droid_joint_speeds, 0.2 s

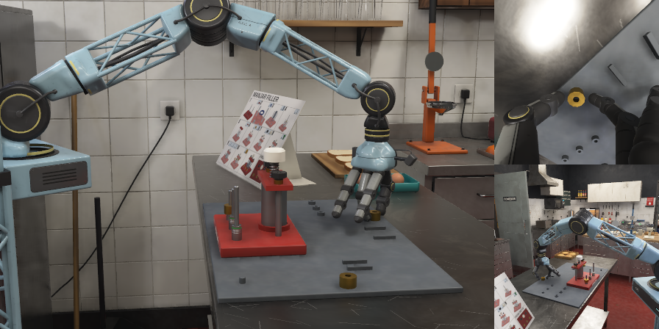R joints 24 60 -29 66 28 60 116, 726 -530 37, 0 0 -100, -99 -16 0, 43, tips 0 -34 175, 30 125 157, 0 32 178, -30 125 157. Torso joints 528. Base. Camera -505 -1506 465, 63 75 -20, 77 -64 0

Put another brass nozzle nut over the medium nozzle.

[0.00, 0.00, 0.00, 0.00, 0.00, 0.00, 0.00, 0.76, 0.000, 0.018, 0.000, 0.000, 0.000, 0.000, 0.000, -0.022, 0.000, 0.000, 0.000, 0.000, 0.000, 0.000, 0.000, 0.00]
